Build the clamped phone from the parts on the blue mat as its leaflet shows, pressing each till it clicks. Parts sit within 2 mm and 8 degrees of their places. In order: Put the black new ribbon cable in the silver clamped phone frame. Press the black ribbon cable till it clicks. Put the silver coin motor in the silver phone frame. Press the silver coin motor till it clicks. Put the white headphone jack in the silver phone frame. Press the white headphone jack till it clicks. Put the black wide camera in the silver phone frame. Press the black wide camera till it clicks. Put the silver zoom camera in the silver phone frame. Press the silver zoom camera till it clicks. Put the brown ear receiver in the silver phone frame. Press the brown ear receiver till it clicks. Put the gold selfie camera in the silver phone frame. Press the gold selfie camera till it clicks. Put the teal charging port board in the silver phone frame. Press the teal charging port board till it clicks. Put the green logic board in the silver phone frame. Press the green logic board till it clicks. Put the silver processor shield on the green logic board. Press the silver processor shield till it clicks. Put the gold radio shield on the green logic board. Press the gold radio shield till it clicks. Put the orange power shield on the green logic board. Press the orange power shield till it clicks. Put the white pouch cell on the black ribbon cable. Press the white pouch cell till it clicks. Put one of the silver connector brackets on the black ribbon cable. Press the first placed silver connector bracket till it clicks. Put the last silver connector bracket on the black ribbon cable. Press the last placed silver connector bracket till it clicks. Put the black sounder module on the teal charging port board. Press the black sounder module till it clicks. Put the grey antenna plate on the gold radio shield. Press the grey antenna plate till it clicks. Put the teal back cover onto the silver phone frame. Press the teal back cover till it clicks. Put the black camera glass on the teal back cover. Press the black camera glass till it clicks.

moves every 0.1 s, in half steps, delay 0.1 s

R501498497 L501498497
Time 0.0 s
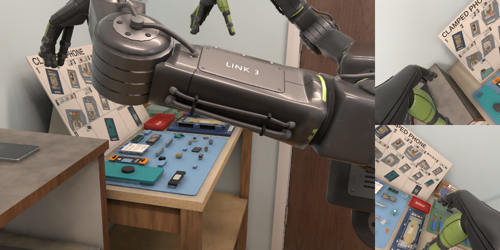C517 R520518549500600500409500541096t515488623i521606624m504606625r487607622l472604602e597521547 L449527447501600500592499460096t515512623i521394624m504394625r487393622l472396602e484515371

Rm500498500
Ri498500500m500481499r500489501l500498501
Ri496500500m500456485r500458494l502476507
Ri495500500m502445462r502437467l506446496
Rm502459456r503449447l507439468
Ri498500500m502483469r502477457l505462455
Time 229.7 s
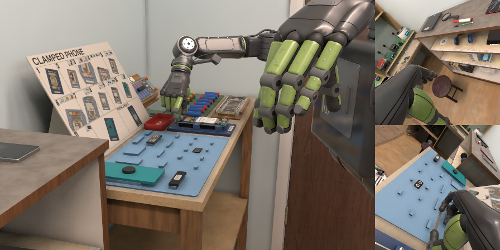C517 R498581540500600500474500403025t516519607i517574607m506544566r490541559l479541554e570533584 L532527358500600501581500558096t515512623i521394624m504394625r487393622l472396602e591518320

R537502593
R530508576
R523520558
R514526538
R507526517
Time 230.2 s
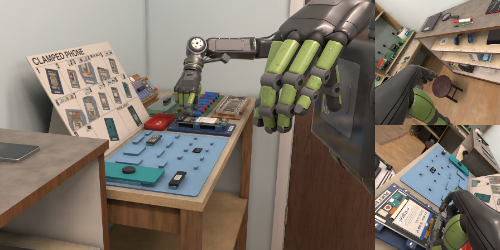C517 R507585562500600500474500403025t516519607i517574607m506544566r490541559l479541554e582535586 L533527358500600501581500558096t515512623i521394624m504394625r487393622l472396602e591518320

R501520502
hold
hold
hold
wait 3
R497500497
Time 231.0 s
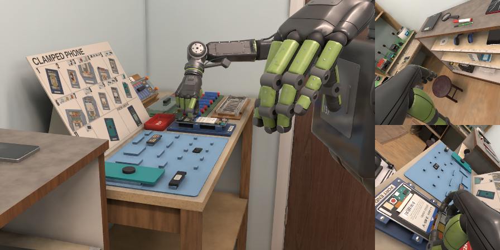C517 R507588563500600500474500403025t516519607i517574607m506544566r490541559l479541554e583535586 L533527358500600501581500558096t515512623i521394624m504394625r487393622l472396602e591518320

hold
hold
hold
R503500501
R505504502
R503506501
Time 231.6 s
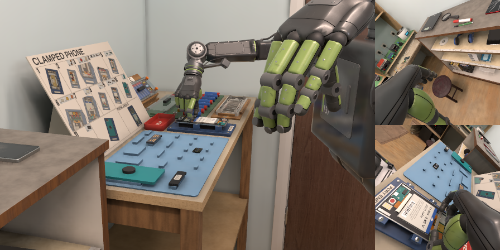C517 R507588563500600500474500403025t516519607i517574607m506544566r490541559l479541554e583535586 L532527358500600501581500558096t515512623i521394624m504394625r487393622l472396602e591518320

R500504500
hold
R500500500
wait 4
R500502500
hold
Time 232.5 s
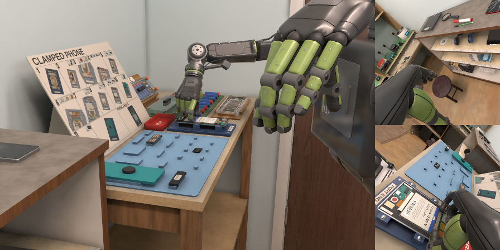C517 R507589563500600500474500403025t516519607i517574607m506544566r490541559l479541554e583535586 L533527358500600501581500558096t515512623i521394624m504394625r487393622l472396602e591518320

hold
Rt500502499i500497500
R501502502500500500500t500501500i500499500
Rt499499500i500501500
Rt500498500i500502500
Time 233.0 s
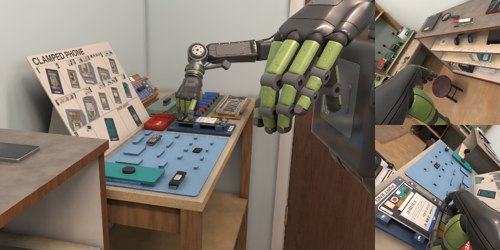C517 R507589563500600500474500403026t516519607i517575607m506544566r490541559l479541554e583535586 L533527358500600501581500558096t515512623i521394624m504394625r487393622l472396602e591518320

R500500500
Rt500499500
hold
R499498498
R499496498
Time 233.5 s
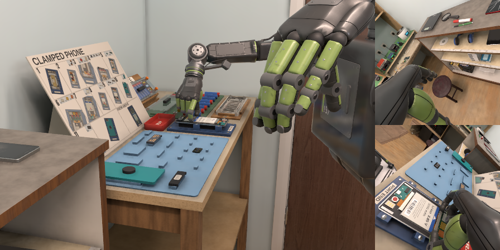C517 R508590563500600500474500403028t516517607i517576607m506544566r490541559l479541554e583535586 L533527358500600501581500558096t515512623i521394624m504394625r487393622l472396602e591518320

R496494500i500501501
R493494499i500501500m500500502r500500502l500500501
Rm500500505r500500503l500498503
Rm500500506r500500504
Ri499500500m500500505l501499503
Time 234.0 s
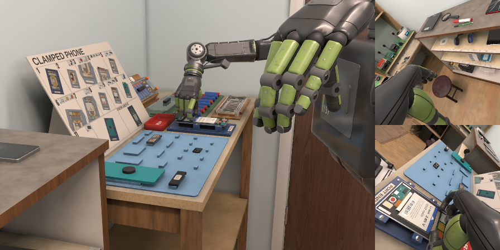C517 R507589563500600500474500403028t516517607i517577607m506544570r490541561l478539556e583535586 L532527358500600501581500558096t515512623i521394624m504394625r487393622l472396602e591518320

hold
Rt501505500i500495501m500500502r500499503l500500503
Rl500500502
R499498498i501495500
Rt500502500i500497500
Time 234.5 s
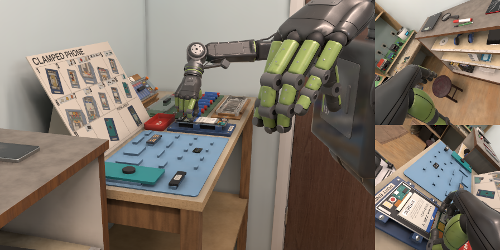C517 R507589563500600500474500403022t517521607i516573608m506544574r491540566l479539559e583535586 L533527358500600501581500558096t515512623i521394624m504394625r487393622l472396602e591518320

hold
Rt499498499i500498499
Rt500502499i501496498m500500498r499500499l500500499
Rt500500499i500499499m499500500r499500500l500501500
Rt500504499i500497499m500500498r500500499l500500499
Rt500500501i499502501m500500501r500500501l500500501
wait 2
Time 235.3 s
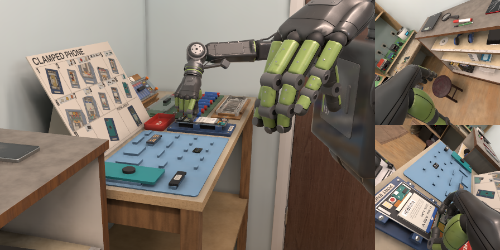C517 R507589563500600500474500403017t516524606i517568607m506544573r490540565l478539559e583535586 L533527358500600501581500558096t515512623i521394624m504394625r487393622l472396602e591518320

R499502498i500501500
R499508498
R500514500
R500516500
R500520500i500500501
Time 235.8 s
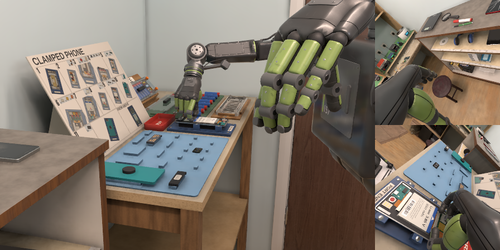C517 R507589563499600500474500403019t517523606i517570607m506544574r490540566l478539560e582535586 L533527358500600501581500558096t515512623i521394624m504394625r487393622l472396602e591518320

R500520500
Ri499501502
R501512502i499501503
R501504502t501500501
R501494502
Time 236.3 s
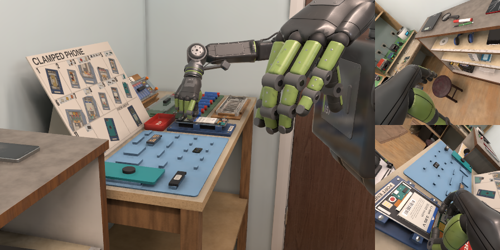C517 R507590563500600500474500403018t516523606i517570607m506544574r490540566l478539560e582535586 L533527358500600501581500558096t515512623i521394624m504394625r487393622l472396602e591518320

R501486502
R498488501
Ri500500499
Rt499500500
R499498498
R499494498t499495500i499505500
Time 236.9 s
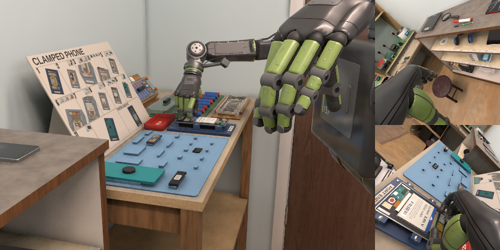C517 R506588563500600500474500403019t517523607i517571608m506544574r490540566l478539560e582535586 L533527358500600501581500558096t515512623i521394624m504394625r487393622l472396602e591518320

R499478492t498487508i498513508
R498464481
R497466447
R493476412t498497502
R490488385t499499501
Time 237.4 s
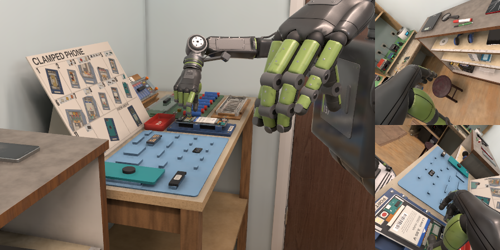C517 R506582555500600500474500403038t515510614i515584616m506544574r490540566l478539560e582535586 L533527358500600500581500558096t515512623i521394624m504394625r487393622l472396602e591518320

R489496372t500499500
R488500366t501500500
R488500366
R487498368e429492480 Le498500501
R488498370e418490472
